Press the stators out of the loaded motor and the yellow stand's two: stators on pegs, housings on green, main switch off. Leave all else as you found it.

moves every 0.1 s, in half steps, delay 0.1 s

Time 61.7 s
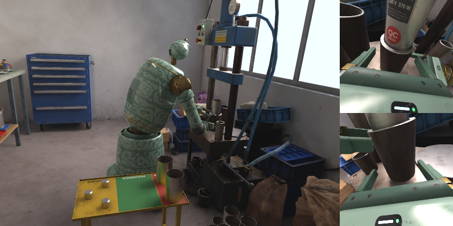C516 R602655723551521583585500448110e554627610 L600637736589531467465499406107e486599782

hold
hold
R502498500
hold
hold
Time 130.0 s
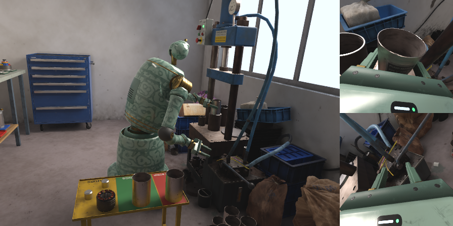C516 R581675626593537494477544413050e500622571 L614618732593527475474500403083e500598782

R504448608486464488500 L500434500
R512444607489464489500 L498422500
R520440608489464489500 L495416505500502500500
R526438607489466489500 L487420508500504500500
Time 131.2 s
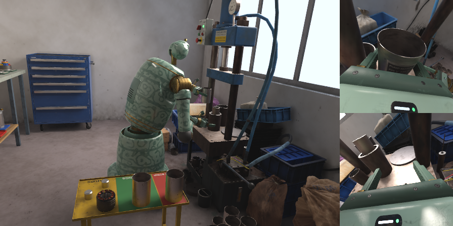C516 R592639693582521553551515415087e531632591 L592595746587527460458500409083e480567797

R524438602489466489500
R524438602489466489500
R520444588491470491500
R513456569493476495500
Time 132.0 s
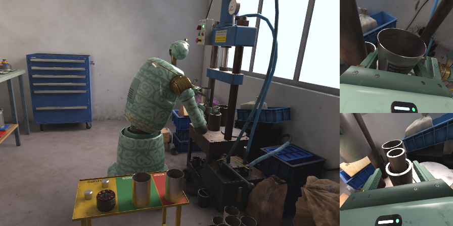C516 R597622721563521575576500436087e558625610 L592596747587527460458500409083e478565797

hold
hold
R512502513
R526508527
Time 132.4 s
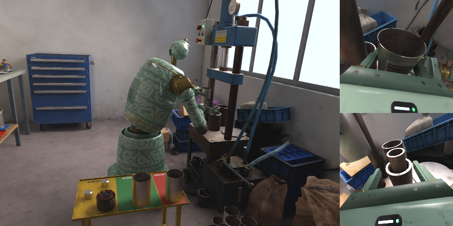C516 R598622721563521575577500436087e558625610 L592595747587527460458500409083e478565797

R538512543
R545514549
R545512549
R538512545500500502500
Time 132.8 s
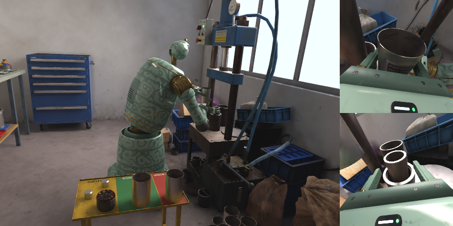C516 R606625731563521575577500436087e562623617 L592596747587527460458500409083e478565797

R529510537
R522506529
R514502516
R503500506500500500460
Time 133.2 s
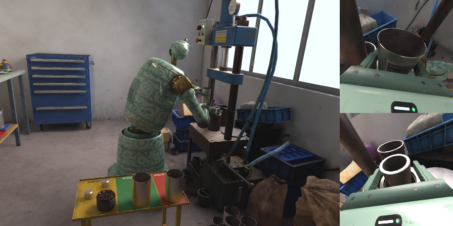C516 R612627738563521575576500435087e564619626 L592596747587527460458500409083e478565797

R500498498500500500460
R498498498500500500460
R498498498500500498490
R498498498500500498490
R498498500500500500490
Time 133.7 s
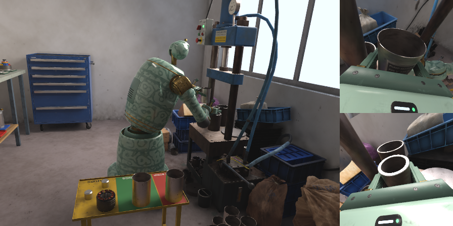C516 R613628738563521575576500435062e564619626 L592596747587527460458500409083e478565797

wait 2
R498470500
R500442500
R500408500
R498392498
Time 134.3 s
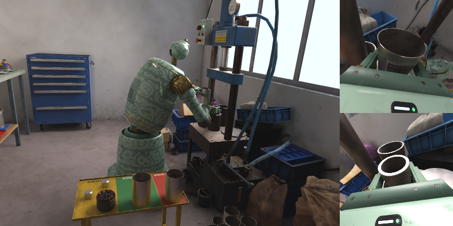C516 R613622738563522575576500435062e567617627 L592596747587527460458500409083e478565797

R497390494504502497500
R494396485504506497500
R482422452504516497500
R471450417504528497500 L499496496
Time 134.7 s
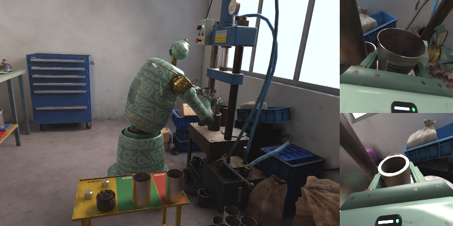C516 R612605737564522573575500434062e570614628 L592596747587527460458500409083e478565797

R466476394502536500500 L516504484500496500500
R465486390502536500500 L538514469500492500500
R471504389502530498500 L558524452500486498500
R480522392504524497500 L571530444500482498500
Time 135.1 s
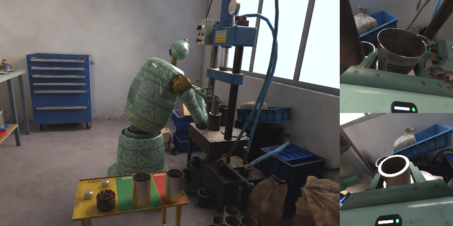C516 R606600717578522558560500420062e560623622 L596598744588528462460500408083e483571796

R495544400 L573538442500480498500
R507560414502500498500 L562542449500484498500e567592445
R519574427499492496500 L538546467500490498500
R522580437500486498500 L514544486
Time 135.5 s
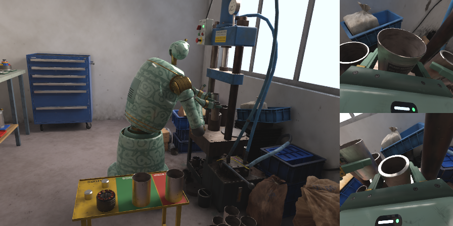C516 R604610697583521551552501415062e553628604 L610606733592527472471500404083e498590787

R523580443500484498500 L500526498
R521580445498484498500
R518566453498488498500
R511546464498490500500
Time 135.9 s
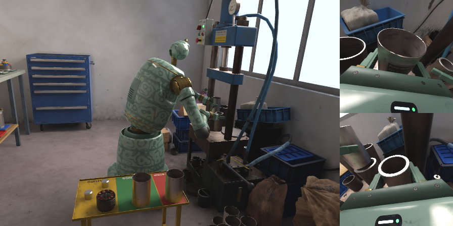C516 R610628686577520560561501421062e556622581 L612613731593527474473500404083e499596784

R504520481
R501502492
hold
hold
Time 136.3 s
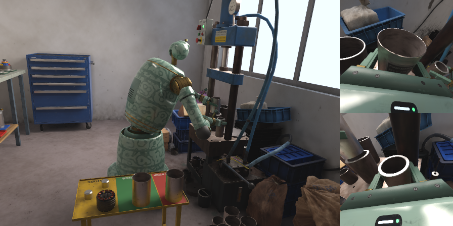C516 R612635681575521563565500424062e556620576 L613613731593527474473500404083e499596784

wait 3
L496494499
hold
L498494500
L498494500
hold
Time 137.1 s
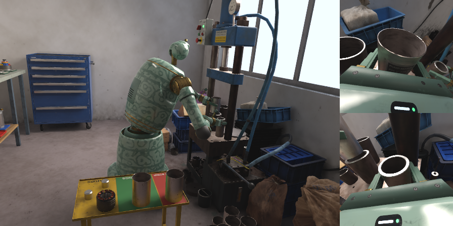C516 R612635681575521563565500424062e556620576 L613613731593527474473500404083e499596784

hold
R498498498502506500500 L500496502494500501500
R497502496502512498500 L503498504488500504500
R497506494500514498500 L505500505484500504500
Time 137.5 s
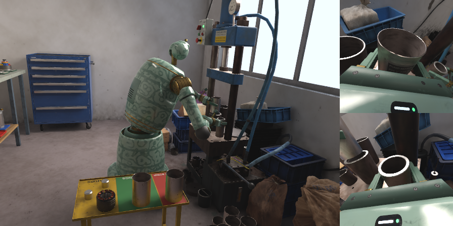C516 R612636681576521561562501422062e555620576 L613613732592527473473497404083e499596784

R497508492500514500500 L505500505482500504500
R497508494502514500500 L505498505484500504500
R496506497502516500500 L503498504488500504500
R497504496500516498500 L500502502
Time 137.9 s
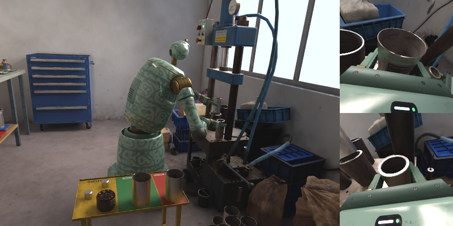C516 R612639680582520553554501416062e550624580 L614614733591527470473485405083e500595784

R495506495500514500500 L498506500496500501500
R497506494500512500500 L499504506
R497504494500512498500 L502500512
R498500498 L502498514504500497500
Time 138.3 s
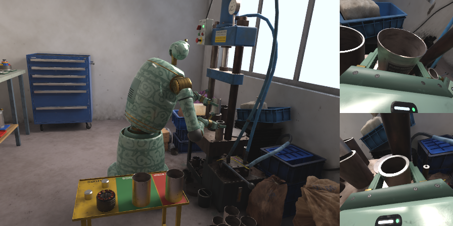C516 R612642679587521544545500411062e546628585 L615616734591527469473482405083e500595784

R498502500500502500525 L499498510508500497500
L499500504514498496500
L498502498521498493500
L495504495525498493500
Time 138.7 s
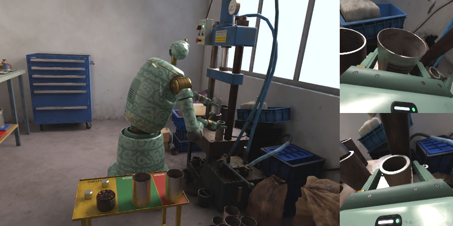C516 R612642679588520542543500410087e545628586 L615616734592527471473489404083e500596784

R494500497 L495506493521500493500
R476494489 L495506495514500496500
R453488480 L496506497
R426486473501500496500 L498502498504498499500
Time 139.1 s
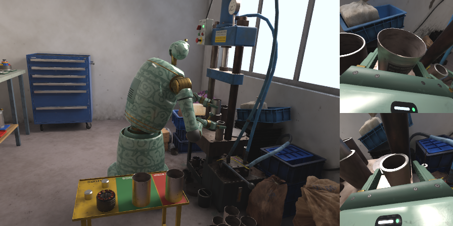C516 R609642678588520542543500410087e543628585 L614618732593527473473499404083e500598782

R408492478503498492500e449498464 L498500498502498500525
R405512500508494483500e453502484
R413532528511490474523e463508511
R420548551510486472500e474516536
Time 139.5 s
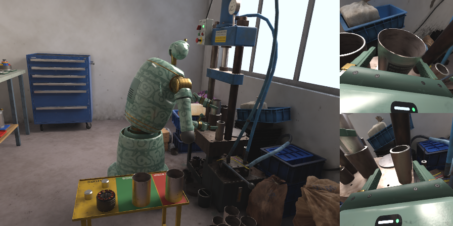C516 R591642675589512545545500411087e534628579 L614618732593527475474500404108e500599782

R430550564510482472500 L494496501
R456546578507476479500 L473490508
R486538591503472490500 L448486515500502500500
R522526594494470503500 L426496522
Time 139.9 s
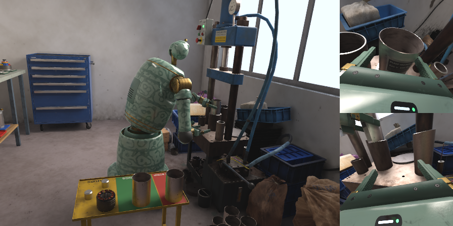C516 R579653689582493557557497418110e531632589 L610617733593527475474500404108e498598783

R550514590487468512500 L420518523502504502500
R563504582486468518500 L449558515503508504500
R567500580485470520500 L485590506501510506500
R567500578485472520500e588470541 L504590499501508504500
